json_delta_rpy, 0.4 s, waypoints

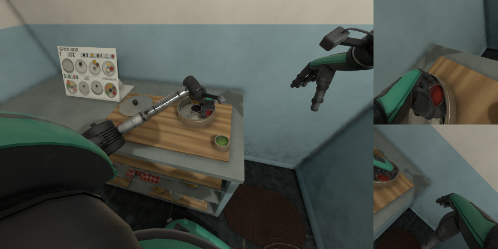R 581 -80 255, 0 0 -100, 91 42 0, 96, tips 15 -12 123, 21 106 124, 4 106 125, -13 107 122, -28 104 102. L 581 222 55, 0 0 -100, -100 7 0, 41, tips 15 -9 124, 14 -84 125, 6 -44 66, -10 -40 58, -22 -42 53. Base. Camera 113 42 506, 57 38 -73, 50 -86 -5

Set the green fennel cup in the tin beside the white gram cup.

{"right": {"position": {"x": 0.0, "y": 0.1, "z": 0.0}}, "left": {"position": {"x": -3.0, "y": -3.0, "z": 32.5}, "thumb": {"thumb_x": 0.0, "thumb_y": 0.3, "thumb_z": 0.0}, "index": {"index_x": 0.0, "index_y": -0.3, "index_z": 0.0}, "middle": {"middle_x": 0.0, "middle_y": 0.4, "middle_z": 7.3}, "ring": {"ring_x": -0.2, "ring_y": 0.0, "ring_z": 5.6}, "little": {"little_x": 1.0, "little_y": 2.1, "little_z": 5.2}}}
